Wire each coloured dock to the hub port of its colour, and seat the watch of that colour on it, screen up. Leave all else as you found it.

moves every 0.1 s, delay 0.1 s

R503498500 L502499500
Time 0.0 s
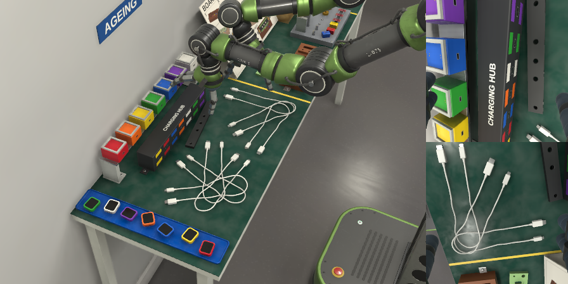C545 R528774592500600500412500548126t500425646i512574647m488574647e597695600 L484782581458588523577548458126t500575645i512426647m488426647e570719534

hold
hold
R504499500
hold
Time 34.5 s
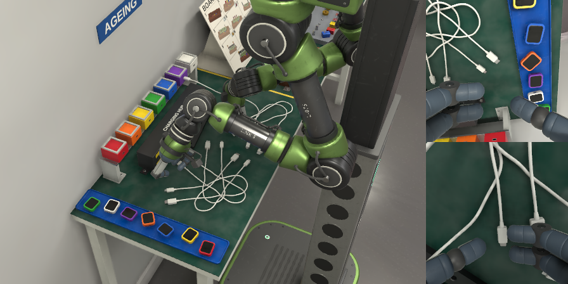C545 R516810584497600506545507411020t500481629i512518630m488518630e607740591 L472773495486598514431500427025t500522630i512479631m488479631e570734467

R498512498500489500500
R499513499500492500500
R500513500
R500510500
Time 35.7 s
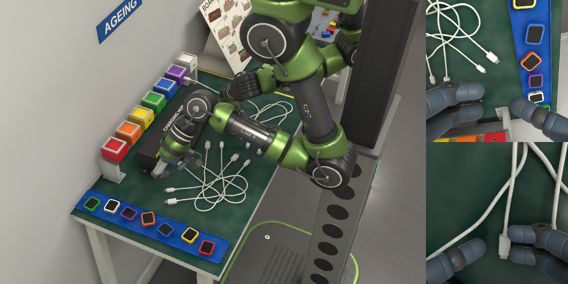C545 R514816586496600505556506417020t500481629i512518630m488518630e607740590 L472773495486598514431500427025t500522630i512479631m488479631e570734467

R502503498
Ri500501501m500502502
Rt500505500i500496501m500502501
Rm500502501
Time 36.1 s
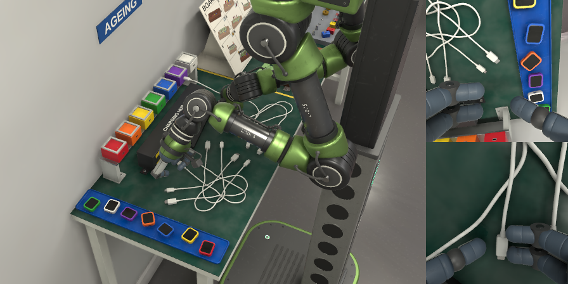C545 R514816586496600505556506417017t500481629i512516630m488516630e607740590 L472773495486598514431500427025t500522630i512479631m488479631e570734467

Rt500505500i500496501
Rt500505500i500495500
Rt500505500i500495500
Rt500505500i500495500
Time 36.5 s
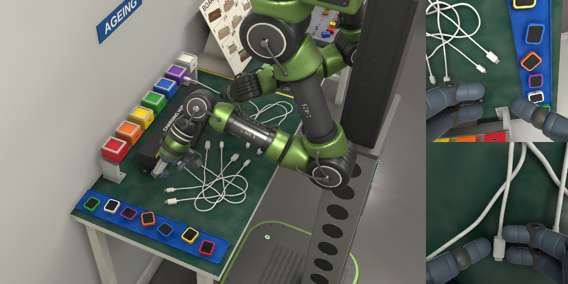C545 R514817585496600505556507417009t500488629i512512631m488516630e606740590 L472773495486598514431500427025t500522630i512479631m488479631e570734467

Rt500500499i500499500m500501501
Rt500503498i500498499m500498500
Rt500504497i500497498m500497499
Rt500504498
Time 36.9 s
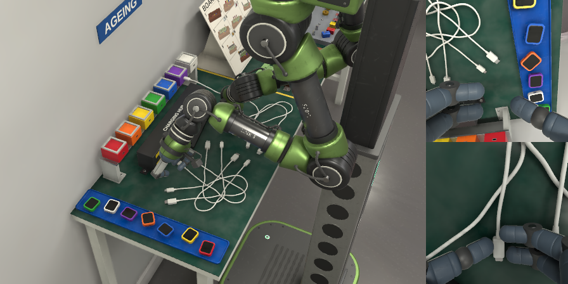C545 R514817585496600505556507417006t500489629i512511630m488514630e606740590 L472773495486598514431500427025t500522630i512479631m488479631e570734467

Rm500499500
hold
hold
R500500500
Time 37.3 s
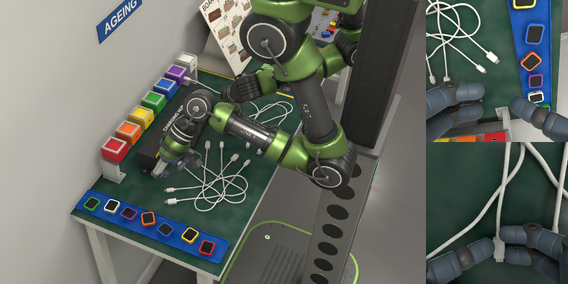C545 R514817585496600506556507417006t500489629i512511630m488514630e606740590 L472773495486598514431500427025t500522630i512479631m488479631e570734467

R500496500i500497499m500499500
R500491500
R500480500500501500500
R500469500500503500500t500502499m500499500
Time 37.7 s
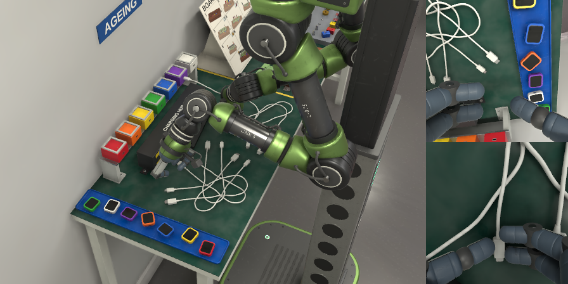C545 R514814585496600506555507417006t500489629i512511630m488514630e607740590 L472773495486598514431500427025t500522630i512479631m488479631e570734467

R500454501499510500500
R498444506499518499500
R491443521498526498500
R482450538497532497500t500503499
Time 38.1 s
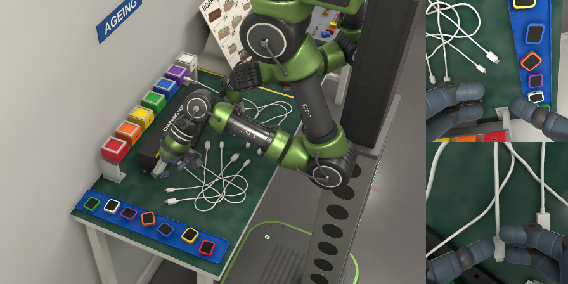C545 R513798588497600505541506409006t500489629i512511630m488514630e606740589 L472773495485598514431500427025t500522630i512479631m488479631e570734467

R474462554497537497500m500498499
R470472563497539498500
R468479568497539498500
R468483570497538498500t500503498i500496498
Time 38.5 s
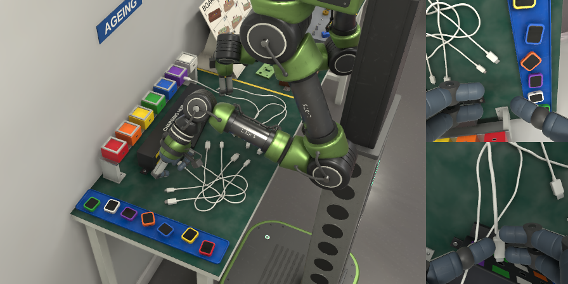C545 R506788603501600501505501400005t500490629i512511630m488514630e589743582 L472773495486598514431500427025t500522630i512479631m488479631e570734467

R469492565497533499500
R471502557498527499500t500503499m500498499
R475515541499519500500i500498500
R481522525500512500500
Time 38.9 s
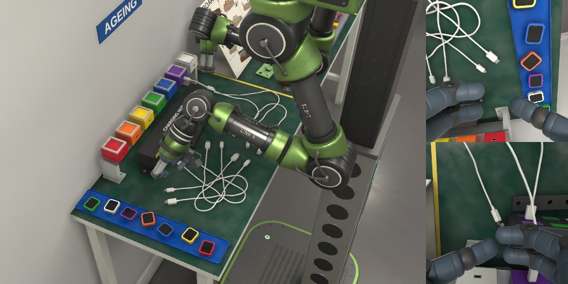C545 R495786624502600496469497405000t500493627i512507629m488512629e569743586 L471773495486598514431500427025t500522630i512479631m488479631e570734467

R489519512t500502502i500497502m500497501
hold
Rm500497501
Rm500496501
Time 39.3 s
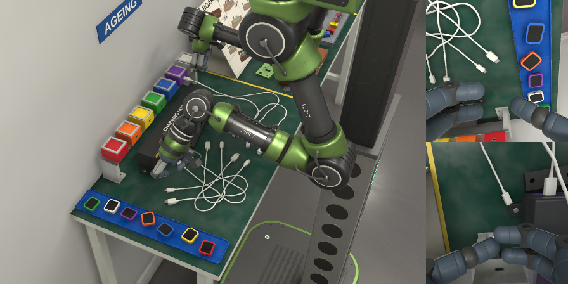C545 R491791629502600496462497408000t500494629i512505631m488510630e565742588 L472773495486598514431500427025t500522630i512479631m488479631e570734467

Rm500495500
Rm500495500
Rt500502499i500498499m500500499
Rt500504498i500497498m500500499
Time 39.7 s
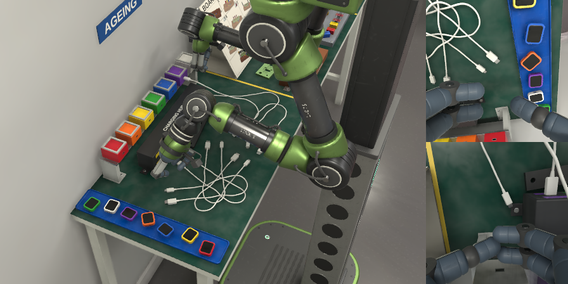C545 R491791629502600497462497408000t500494629i512505631m488506631e565742588 L472773495486598514431500427025t500522630i512479631m488479631e570734467

Rm500500499
Rt500502499i500498499m500500499
Rt500501500m500500499
Rm500501500
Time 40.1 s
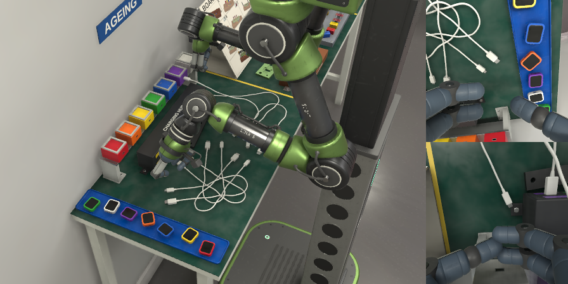C545 R491791629502600497462497408000t500496629i512504631m488507630e565742588 L472773495486598514431500427025t500522630i512479631m488479631e570734467

Rm500500501
Rt500501499m500499500
Rm500499500
hold
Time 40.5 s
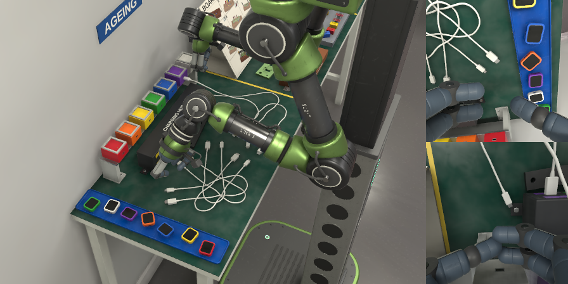C545 R491791629502600497462497408000t500496629i512504631m488507630e565742588 L472773495486598514431500427025t500522630i512479631m488479631e570734467

hold
hold
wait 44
R508485499501496500500
R518473498501492500500t500498500i500501499m500501500
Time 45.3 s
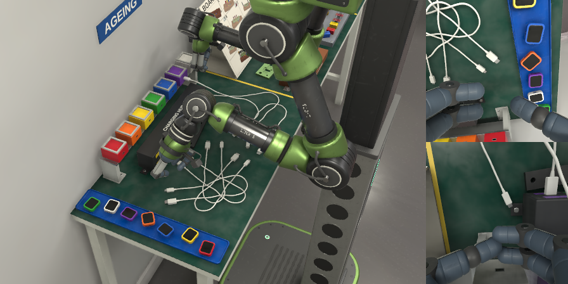C545 R492791629502600497463498407000t500496629i512504631m488507630e566742587 L472773495486598514431500427025t500522630i512479631m488479631e570734467

R539477496502486500500t500492500i500506499m500505500
R558492494502482500500t500488501i500511500m500509501
R572508493503478500500t500489500i500511500m500509500
R578516493503476501500t500493500
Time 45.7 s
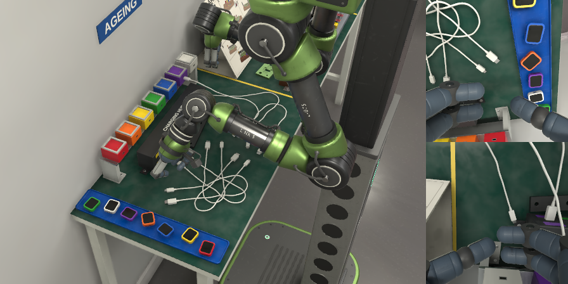C545 R510787627502600500484500401013t500485629i512514630m488515631e583744582 L472773495486598514431500428025t500522630i512479631m488479631e570734467

R578520492504475501500m500503500
R574524493503476501500
R559533493503478501500
R542542495503482501500
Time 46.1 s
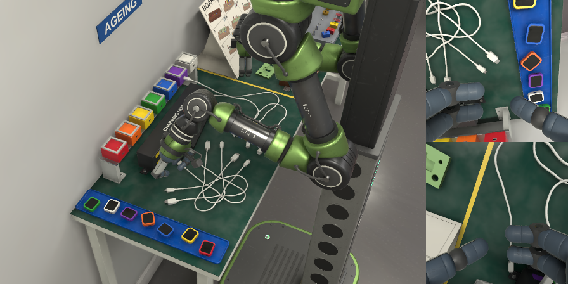C545 R532794625500600503508503400016t500483629i512516630m488516631e610738568 L472773495485598514431500427025t500522630i512479631m488479631e570734467

R524547497502487501500
R511544499501491501500
R503530500
hold
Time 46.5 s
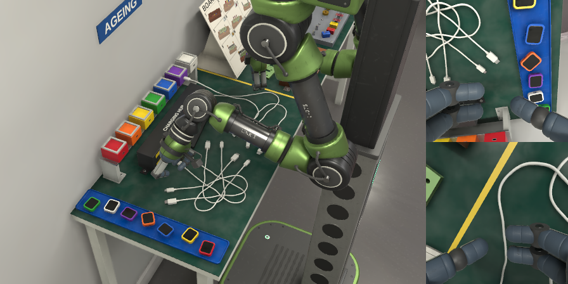C545 R538808624499600505521505402016t500483629i512516630m488516631e615735563 L472773495486598514431500427025t500522630i512479631m488479631e570734467

hold
hold
hold
R501508497501500500500
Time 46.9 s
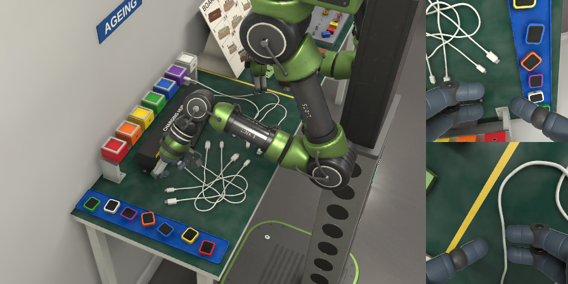C545 R538810624499600505521505402016t500483629i512516630m488516631e615735563 L472773495486598514431500427025t500522630i512479631m488479631e570734467

R501515495
R501519495
R501517497
R500513499
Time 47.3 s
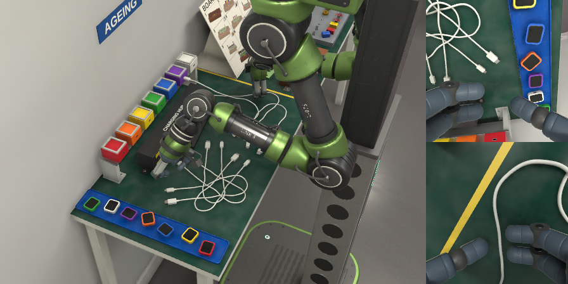C545 R538815623499600506521506402016t500483629i512516630m488516631e615735564 L472773495486598514431500427025t500522630i512479631m488479631e570734467

R500509500
hold
R500502500
Rt500504500i500496500m500496500
hold
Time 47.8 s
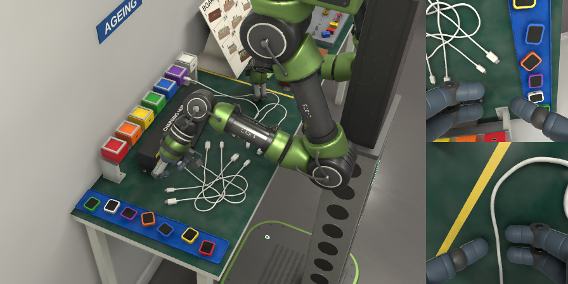C545 R538817623499600506521506402014t500484629i512515630m488515630e615735565 L472773495485598514431500427025t500522630i512479631m488479631e570734467

Rt500504500m500496500
Rt500504500i500496500m500496500
Rt500504501i500496501m500496501
Rt500504501i500496501m500496501
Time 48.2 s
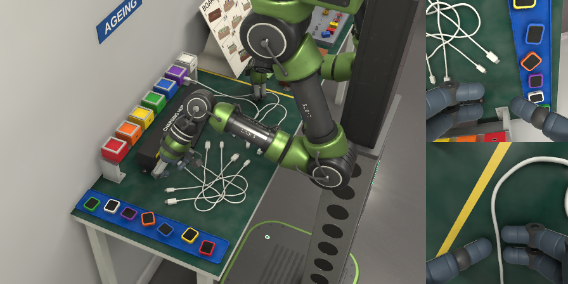C545 R538817623499600506521506402007t500487629i512511630m488511630e615735565 L472773495486598514431500427025t500522630i512479631m488479631e570734467

Rt500504500i500495500m500495500
Rt500505500i500495500m500495500
Rt500505500i500495500m500495500
Rt500505500i500495500m500495500
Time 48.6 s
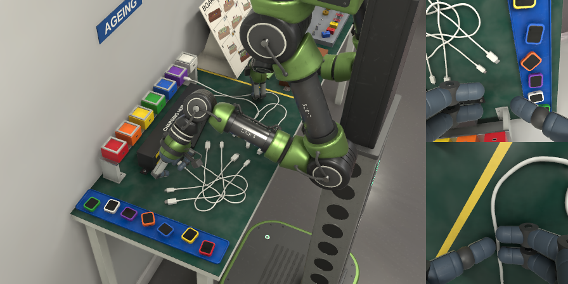C545 R538817623499600506521506402000t500492629i512506631m488506631e615735565 L472773495486598514431500427025t500522630i512479631m488479631e570734467

Rt500505500i500495500m500495500
Rt500505500i500495500m500495500
Rt500505500
Rt500506500
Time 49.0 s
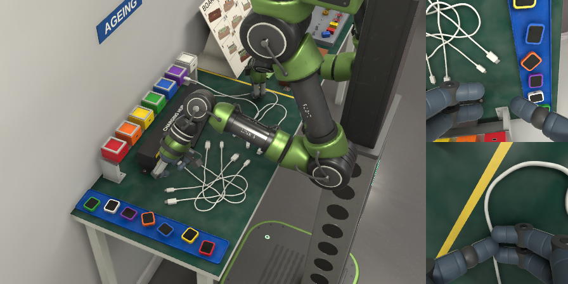C545 R538816623498600506521506402000t500493630i512503632m488503632e615735565 L472773495485598514431500427025t500522630i512479631m488479631e570734467

Rt500502498i500497498m500497498
Rt500505497i500495497m500495497
Rt500507495i500494496m500493496
R504500498500501500500i500494496
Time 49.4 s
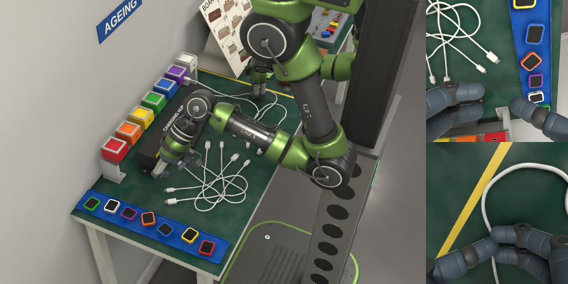C545 R538817623499600506521506402000t500493630i512502631m488502632e615735565 L472773495486598514431500427025t500522630i512479631m488479631e570734467

R510495496500503500500m500494496
R520492494500509500500
R530492491500518500500
R538495490500524500500
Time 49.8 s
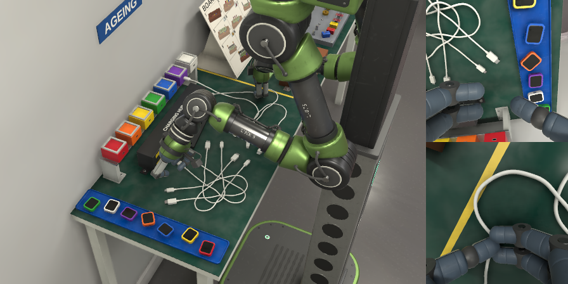C545 R544815621499600506509506401000t500494630i512502631m488502631e618733563 L472773495486598514431500427025t500522630i512479631m488479631e570734467

R541498489500526500500
R536502491500522500500
R527507493500515500500
R516509495500508499500t500505497i500496497m500497497
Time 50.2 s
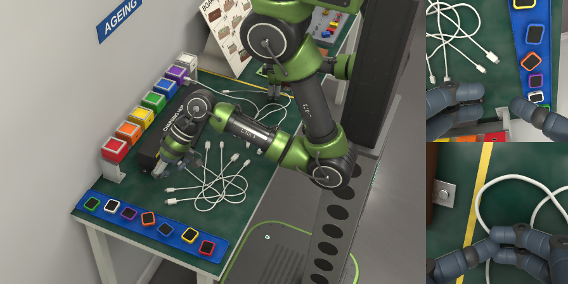C545 R555815618500600506486506401000t500494630i512502631m488502631e624730559 L472773495485598514431500427025t500522630i512479631m488479631e570734467

Rt500498499i500505499m500505499
R503503499t500489499i500514499m500514499
Rt500486500m500516499
Ri500513500m500513500
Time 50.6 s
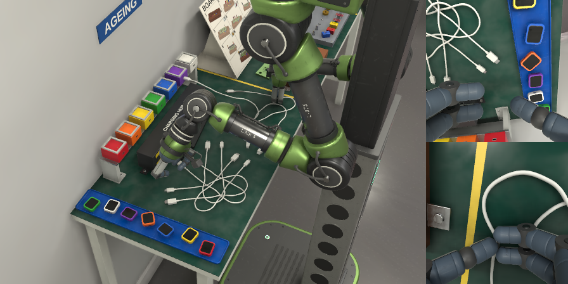C545 R557817618501600506484506401008t500486629i512511630m488511630e624730559 L472773495486598514431500427025t500522630i512479631m488479631e570734467

R500500500
Rt500498500
hold
hold
hold
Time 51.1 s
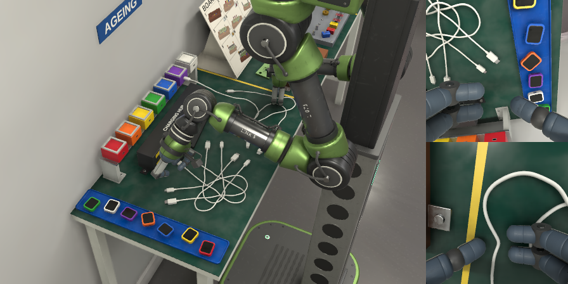C545 R557817618501600506484506401021t500480629i512518630m488518630e624730559 L472773495485598514431500427025t500522630i512479631m488479631e570734467

hold
Rm500501501
R499500500
R498500500
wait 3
R494483502m500501501
R485466505
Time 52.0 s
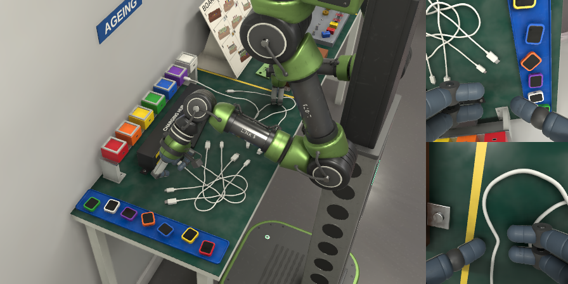C545 R557817618501600506484506401021t500480629i512518630m488518631e624730560 L472773495485598514431500427025t500522630i512479631m488479631e570734467

R466455509500499500500
R449454513500497500500m500500499
R435457516500496500500
R430460518500495500500
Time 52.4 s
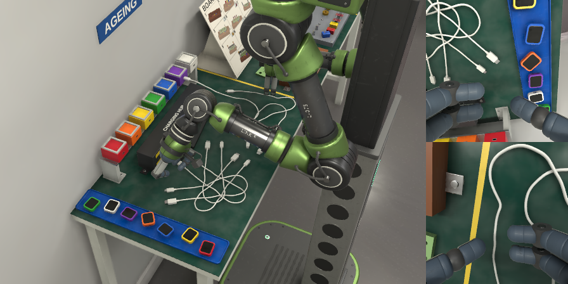C545 R542801622501600506486506401021t500480629i512518630m488519631e617735566 L472773495485598514431500427025t500522630i512479631m488479631e570734467

R427467519500495500500
R431479518500495500500
R449507513500495500500
R470534507501496500500
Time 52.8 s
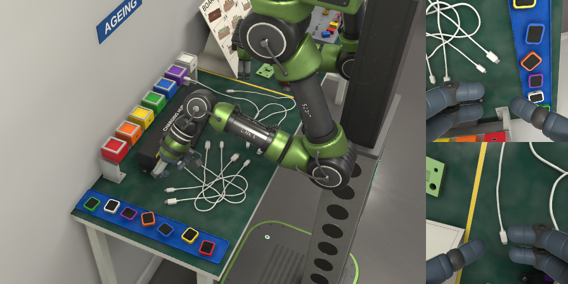C545 R522793627500600506491506401021t500480629i512518630m488519630e598742576 L472773495486598514431500427025t500522630i512479631m488479631e570734467

R488548502501497500500
R497547500
R501532500500499501500
hold
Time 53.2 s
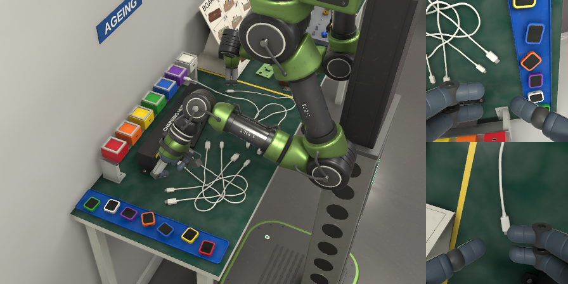C545 R516807628501600507494507400021t500480629i512518630m488519630e595742577 L472773495486598514431500427025t500522630i512479631m488479631e570734467

hold
hold
hold
hold
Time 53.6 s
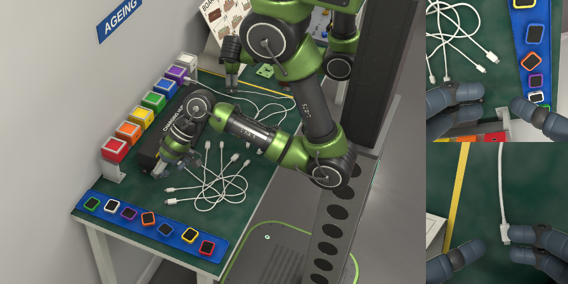C545 R517810628500600507495507400021t500480629i512518630m488519630e595742577 L472773495486598514431500427025t500522630i512479631m488479631e570734467

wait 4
R501507497500497500500
R501514495501494500500
R501518495501494500500
R501517497
